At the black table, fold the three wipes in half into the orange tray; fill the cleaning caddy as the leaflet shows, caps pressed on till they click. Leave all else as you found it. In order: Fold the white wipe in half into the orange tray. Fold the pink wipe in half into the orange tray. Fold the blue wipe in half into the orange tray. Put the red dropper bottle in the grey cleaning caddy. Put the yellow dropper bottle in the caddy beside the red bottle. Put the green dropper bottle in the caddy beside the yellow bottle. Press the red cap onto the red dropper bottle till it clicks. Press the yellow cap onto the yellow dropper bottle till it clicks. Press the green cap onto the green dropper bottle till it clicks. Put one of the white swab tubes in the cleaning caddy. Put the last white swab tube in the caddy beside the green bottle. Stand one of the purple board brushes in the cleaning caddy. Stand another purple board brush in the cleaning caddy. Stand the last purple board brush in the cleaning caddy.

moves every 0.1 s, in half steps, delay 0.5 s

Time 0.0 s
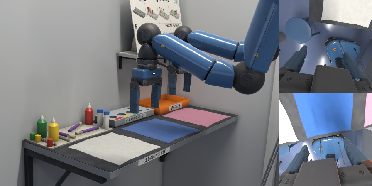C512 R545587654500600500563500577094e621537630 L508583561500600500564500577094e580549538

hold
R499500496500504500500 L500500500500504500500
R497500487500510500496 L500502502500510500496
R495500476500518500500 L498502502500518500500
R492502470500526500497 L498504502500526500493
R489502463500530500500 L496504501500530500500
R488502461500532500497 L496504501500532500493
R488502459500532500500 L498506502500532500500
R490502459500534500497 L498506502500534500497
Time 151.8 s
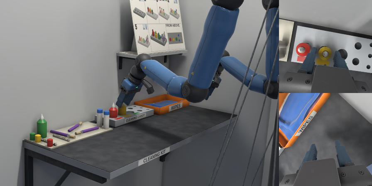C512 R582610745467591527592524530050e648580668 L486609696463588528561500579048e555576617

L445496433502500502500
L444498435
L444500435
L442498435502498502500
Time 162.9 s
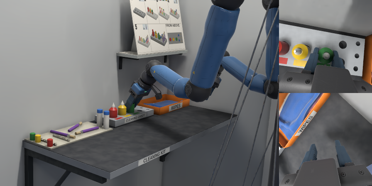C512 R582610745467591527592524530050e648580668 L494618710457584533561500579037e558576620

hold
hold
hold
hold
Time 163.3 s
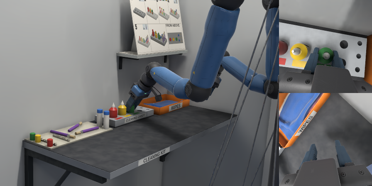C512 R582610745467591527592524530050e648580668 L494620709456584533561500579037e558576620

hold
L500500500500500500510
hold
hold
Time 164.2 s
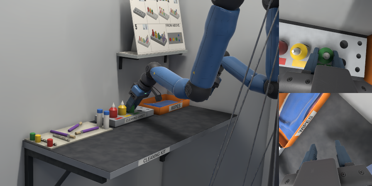C512 R582610745467591527592524530050e648580669 L494620709457584533561500579047e558576620

L502482498
L507464495
L513448488498500498500
L513438478
L503440458496500497500
L491450437495500495500
L477468426495500493500
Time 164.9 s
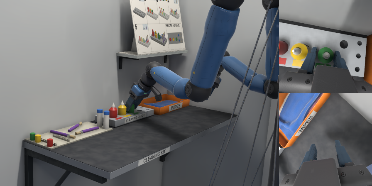C512 R582610745467591527592524530050e648580669 L495617709457584533561500579047e559576620

L464486421495498493497
L455496423495498493500
L453502425495498495500
L452504427495498495500
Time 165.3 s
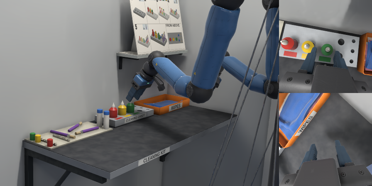C512 R582610745467591527592524530050e648580669 L496604702458585532561500579047e559577616

L450504428495498495496
L450504428495498495500
L450504428495496495500
L448504428495496495500
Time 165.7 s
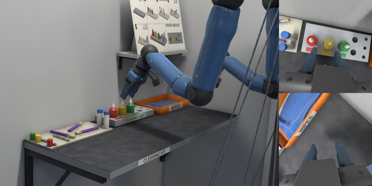C512 R582610745467591527592524530050e648580668 L488602685463588529560499580045e558578610

L447504430495498495500
L447504430495498495500
L449506430495496493496
L447506430495496493500
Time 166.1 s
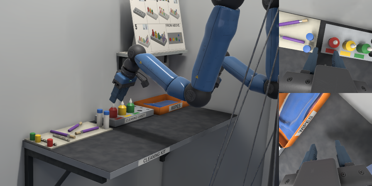C512 R582610745467591527592524530050e648580668 L477603669466591525559499581040e555578608

L447506430495498495500
L447506430495498495500
L449508430495496495500
L449510430495496495500
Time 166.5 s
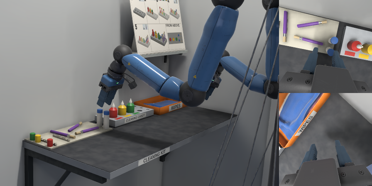C512 R582610745467591527592524530050e648580668 L465604653470593522558499582040e548576606

L447512430495496495500
L447512432495498495500
L447514432495498493497
L447518432495496493500
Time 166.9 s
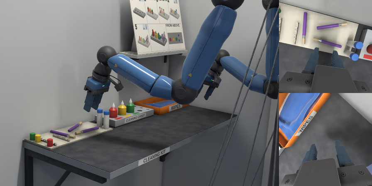C512 R582610745467591527592524530050e648580668 L453605637475595518556499583036e540574604

L449520432495496495500
L450526436495498495500
L451534441495498495500
L459544454496500497500
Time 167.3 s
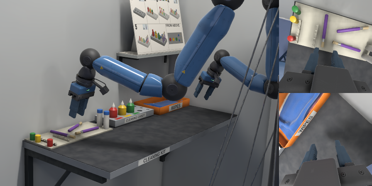C512 R582610745467591527592524530050e648580668 L441608622479597514554499584036e529569600

L472552469496500497500
L485550485
L495540495
L500520500
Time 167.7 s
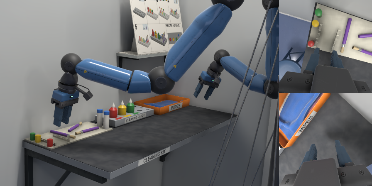C512 R582610745467591527592524530050e648580668 L429614607484598511552499585033e517562596

L500506500
L502500500
hold
hold
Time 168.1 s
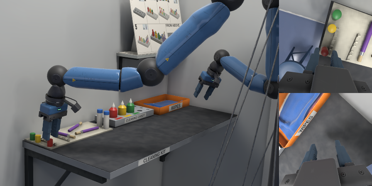C512 R582610745467591527592524530050e648580668 L424625601486599509552500585033e511557595

L500500500500500500467
hold
hold
hold
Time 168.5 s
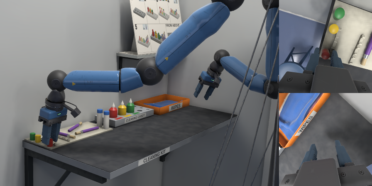C512 R582610745467591527592524530050e648580668 L424627601486599509552500585033e512557595

hold
hold
hold
hold
L500484500
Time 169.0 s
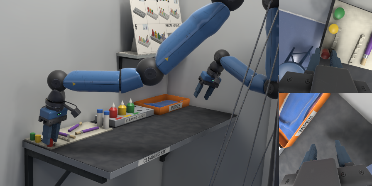C512 R582610745467591527592524530050e648580669 L424627601486599509552500585020e512557595

L502466502
L506452509
L514444519
L525448536
L536460553
L541470560
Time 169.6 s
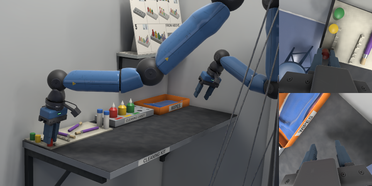C512 R582610745467591527592524530050e648580668 L424624601485599509552500585020e512558595

L544478564
L544482564
L543482566
L543484566
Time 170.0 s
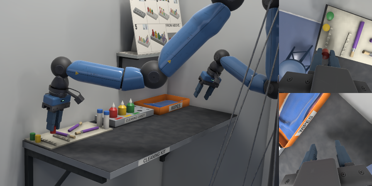C512 R582610745467591527592524530050e648580669 L428613607485598509552500585020e517562598

L544484564
L542484564
L541484566
L541484566
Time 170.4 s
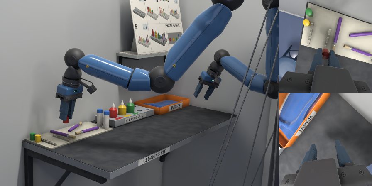C512 R582610745467591527592524530050e648580669 L438608621485599509552500585020e524566603

L543486566
L543486566
L541486566
L541488566
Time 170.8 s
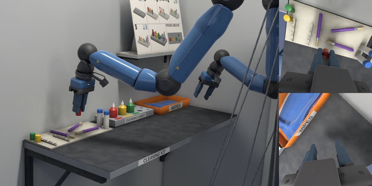C512 R582610745467591527592524530050e648580669 L447604636485599509552500585020e530569608

L541490566
L541492568
L540496570
L540498570
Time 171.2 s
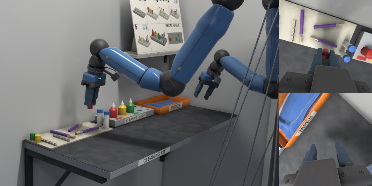C512 R582610745467591527592524530050e648580669 L457601651485599509552500585020e534570614

L538500569
L535502565
L529506557
L518518539
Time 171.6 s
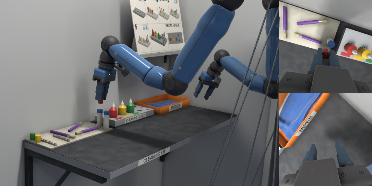C512 R582610745467591527592524530050e648580669 L466599666485599509552500585020e537570619

L508524518
L501516504
L500506500
hold
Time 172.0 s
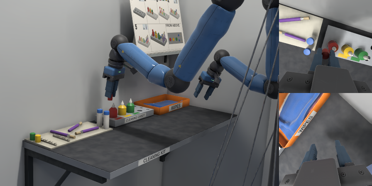C512 R582610745467591527592524530050e648580669 L475600681485599508552500585020e539568626

hold
hold
L500502500
L500504500
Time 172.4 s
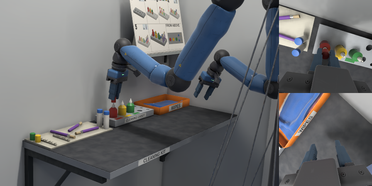C512 R582610745467591527592524530050e648580668 L476604685486599509552500585020e540568626

L500506500
L500506500
L500506500
L500506500
L500506500
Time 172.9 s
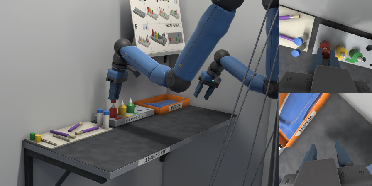C512 R582610745467591527592524530050e648580668 L476604685486599509552500585020e540568626

L500506498
L500506498
L500508500
L500508500
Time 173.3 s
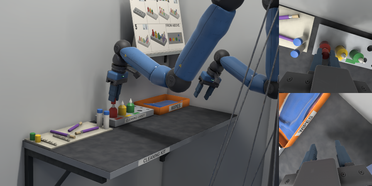C512 R582610745467591527592524530050e648580668 L476606685486599509552500585020e540569626

L502506500
L500504500
L500506500
L500506500
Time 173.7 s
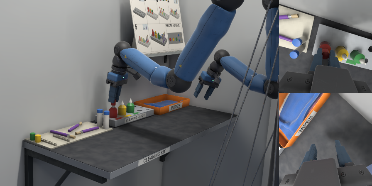C512 R582610745467591527592524530050e648580668 L476607684486599509552500585020e540569625

L500506500
L500510498
L500512498
hold
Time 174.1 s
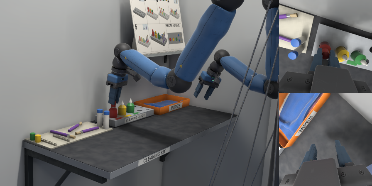C512 R582610745467591527592524530050e648580668 L476609685486599509552500585020e541569625

L500510500
hold
hold
L500508500
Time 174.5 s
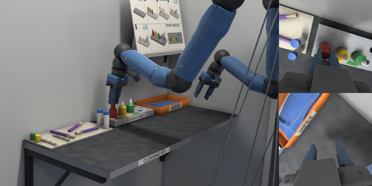C512 R582610745467591527592524530050e648580668 L476609685485598509552500585020e541569625

L500504500
L500500498
L500498498
L500494500
L500492500
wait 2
